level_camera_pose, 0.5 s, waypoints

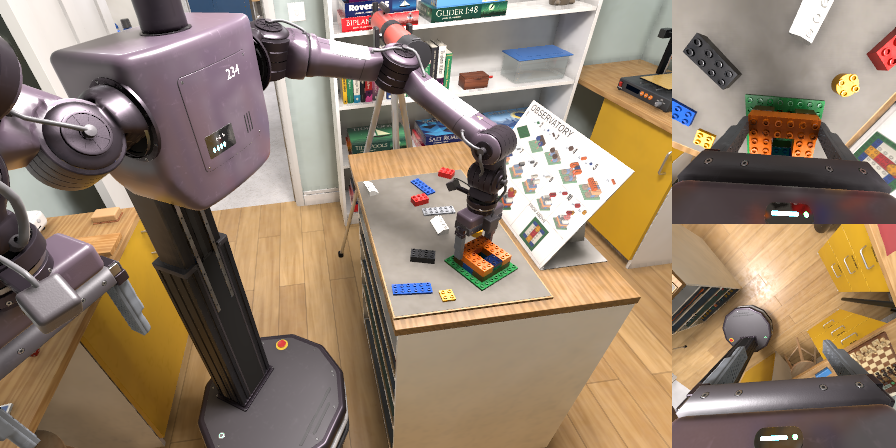R -255 309 194, 0 100 0, -44 0 -90, 110. L 303 682 741, 1 100 0, 85 0 52, 95. Base. Camera 1557, -5 62 78, 100 8 0
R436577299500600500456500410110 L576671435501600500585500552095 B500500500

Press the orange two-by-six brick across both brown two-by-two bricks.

R437577299500600500456500410110 L575673435499600500585501552081
